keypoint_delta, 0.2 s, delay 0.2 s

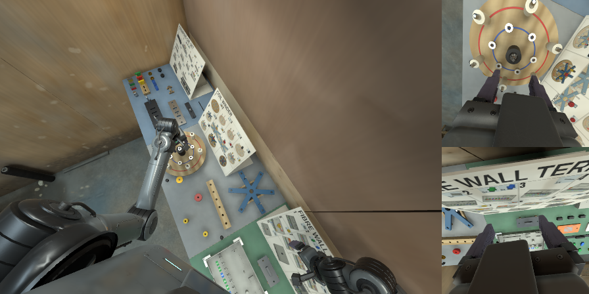R 314 742 -160, 0 100 0, 52 0 -86, 94. L -215 786 326, 0 100 1, 81 -1 59, 62. Base. Head 29 68. Camera 969, 0 93 38, 100 0 0

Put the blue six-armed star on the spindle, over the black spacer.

R500500499 L583518442488500472508499526 E499500
